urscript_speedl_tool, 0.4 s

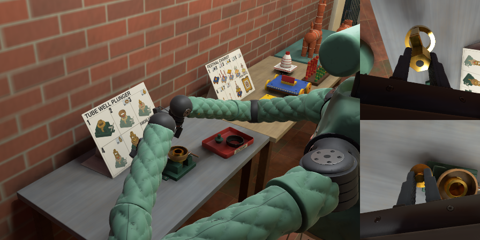R -51 853 1339, -34 94 8, 24 0 97, 15. L -99 767 1031, -27 95 15, -53 -28 80, 29. Camera 1008, 1 48 88, 100 -2 0

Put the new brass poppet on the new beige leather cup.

speedl(in_tool([-0.103, 0.141, -0.031, -0.05, 0.01, 0.16]), a=5) # right
rq_move(253) # right
speedl(in_tool([-0.001, 0.000, -0.001, 0.00, 0.00, 0.00]), a=5) # left
rq_move(255) # left
